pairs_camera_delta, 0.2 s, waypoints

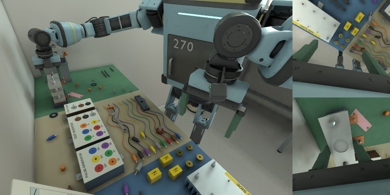R -488 -98 793, -5 83 56, 86 -26 45, 56. L 149 59 388, -4 82 56, -78 -38 50, 110. Base. Camera 529, 4 -82 -56

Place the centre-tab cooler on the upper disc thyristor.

R: position x=+0 y=+1 z=+1 rotation rx=+0.1 ry=+0.3 rz=-0.4 grip=+10 | L: position x=+0 y=+0 z=+0 | base forward=+0 left=+0 turn_left=+0.0
